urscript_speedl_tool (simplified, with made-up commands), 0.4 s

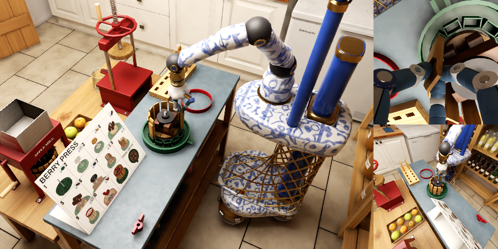R -12 990 1001, 8 100 2, -99 8 -12, 5, tips 0 -13 146, 7 7 144, -7 7 144. Base. Camera 1164, 1 74 67, 100 -1 0

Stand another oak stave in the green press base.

speedl(in_tool([0.001, 0.004, 0.021, 0.00, 0.00, 0.00]), a=5)
rq_move(255)
set_thumb([0.000, 0.000, 0.000])
set_index([0.000, -0.001, 0.001])
set_middle([-0.001, -0.001, 0.002])
set_base([0.000, 0.000, 0.000])
